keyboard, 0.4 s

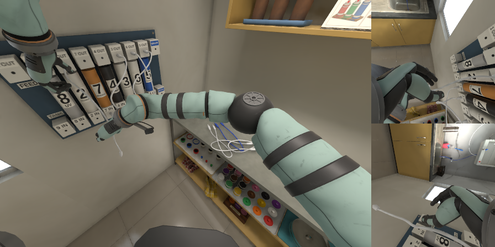R -287 333 315, -55 66 50, -67 0 -74, 19, tips 13 18 104, 13 61 105, 5 37 60. L -332 133 343, -14 57 81, 43 -70 56, 25, tips 13 -20 105, 18 -58 105, 3 -58 105. Base. Head 4 40. Camera 1501, 0 67 75, 100 0 0

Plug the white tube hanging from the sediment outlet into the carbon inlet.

R> d1 r1 s1 z2 thumb 0 -1 0 index 0 1 0 L> x1
